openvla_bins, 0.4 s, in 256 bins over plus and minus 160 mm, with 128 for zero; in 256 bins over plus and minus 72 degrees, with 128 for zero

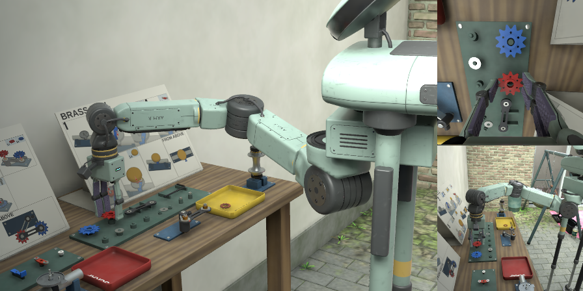R -277 167 1598, 4 95 30, -80 -15 59, 46. Camera 675, -4 -95 -30

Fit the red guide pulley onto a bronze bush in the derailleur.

174 108 102 128 128 128 87
